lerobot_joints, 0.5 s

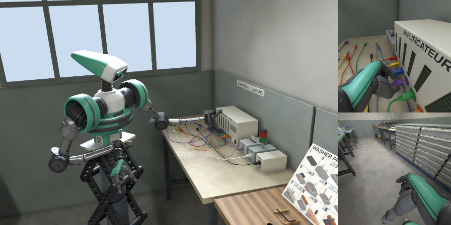R joints -29 18 -36 140 -56 -100 129, 277 -196 91, 60 0 -80, -1 -100 -1, 72, tips 15 -12 123, 15 106 124, 6 43 74, -10 40 66, -22 39 60. L joints 11 35 26 69 -20 -76 121, 355 752 58, 39 42 -82, 74 -67 0, 2, tips 15 -34 124, 16 -57 125, 7 -46 63, -10 -43 56, -22 -42 51. Torso joints 363. Base. Camera 1146 -1101 850, -53 79 -30, 84 54 -5
{"right_j1.pos": -28.7, "right_j2.pos": 17.5, "right_j3.pos": -35.9, "right_j4.pos": 140.0, "right_j5.pos": -55.7, "right_j6.pos": -99.8, "right_j7.pos": 129.1, "right_grip.pos": 75, "right_thumb_x.pos": 15.1, "right_thumb_y.pos": -12.3, "right_thumb_z.pos": 123.0, "right_index_x.pos": 15.4, "right_index_y.pos": 105.5, "right_index_z.pos": 123.8, "right_middle_x.pos": 6.0, "right_middle_y.pos": 43.5, "right_middle_z.pos": 74.3, "right_ring_x.pos": -9.8, "right_ring_y.pos": 40.2, "right_ring_z.pos": 66.3, "right_little_x.pos": -21.5, "right_little_y.pos": 38.6, "right_little_z.pos": 59.9, "left_j1.pos": 10.6, "left_j2.pos": 35.0, "left_j3.pos": 26.3, "left_j4.pos": 68.8, "left_j5.pos": -20.0, "left_j6.pos": -75.9, "left_j7.pos": 120.8, "left_grip.pos": 2, "left_thumb_x.pos": 15.4, "left_thumb_y.pos": -34.5, "left_thumb_z.pos": 123.7, "left_index_x.pos": 15.9, "left_index_y.pos": -57.1, "left_index_z.pos": 125.4, "left_middle_x.pos": 6.5, "left_middle_y.pos": -45.5, "left_middle_z.pos": 62.9, "left_ring_x.pos": -10.0, "left_ring_y.pos": -43.0, "left_ring_z.pos": 56.2, "left_little_x.pos": -21.8, "left_little_y.pos": -41.6, "left_little_z.pos": 51.1, "t1.pos": 362.7, "forward.pos": 0.0, "left.pos": 0.0, "turn_left.pos": 0.0}

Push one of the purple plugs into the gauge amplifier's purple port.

{"right_j1.pos": -28.4, "right_j2.pos": 17.2, "right_j3.pos": -36.1, "right_j4.pos": 139.8, "right_j5.pos": -55.9, "right_j6.pos": -100.0, "right_j7.pos": 128.9, "right_grip.pos": 74, "right_thumb_x.pos": 14.9, "right_thumb_y.pos": -12.0, "right_thumb_z.pos": 123.1, "right_index_x.pos": 15.6, "right_index_y.pos": 105.6, "right_index_z.pos": 124.2, "right_middle_x.pos": 6.0, "right_middle_y.pos": 43.5, "right_middle_z.pos": 74.2, "right_ring_x.pos": -9.8, "right_ring_y.pos": 40.2, "right_ring_z.pos": 66.2, "right_little_x.pos": -21.3, "right_little_y.pos": 38.6, "right_little_z.pos": 59.9, "left_j1.pos": 17.5, "left_j2.pos": 35.5, "left_j3.pos": 25.7, "left_j4.pos": 61.9, "left_j5.pos": -20.5, "left_j6.pos": -76.5, "left_j7.pos": 123.8, "left_grip.pos": 0, "left_thumb_x.pos": 23.2, "left_thumb_y.pos": -78.6, "left_thumb_z.pos": 97.7, "left_index_x.pos": 26.9, "left_index_y.pos": -13.1, "left_index_z.pos": 94.4, "left_middle_x.pos": 6.5, "left_middle_y.pos": -45.5, "left_middle_z.pos": 62.7, "left_ring_x.pos": -10.1, "left_ring_y.pos": -43.3, "left_ring_z.pos": 56.0, "left_little_x.pos": -21.4, "left_little_y.pos": -41.6, "left_little_z.pos": 51.1, "t1.pos": 362.7, "forward.pos": 0.2, "left.pos": 0.0, "turn_left.pos": 0.0}
